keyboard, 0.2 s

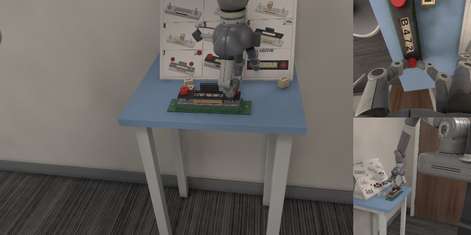R 106 411 704, 0 100 0, 45 0 89, 19, tips 0 -22 175, 30 116 164, 0 20 177, -30 118 163. Base. Camera 477, -6 57 82, 99 11 0

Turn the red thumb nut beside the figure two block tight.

> e6 x15 index 0 -4 2 ring 0 -4 4
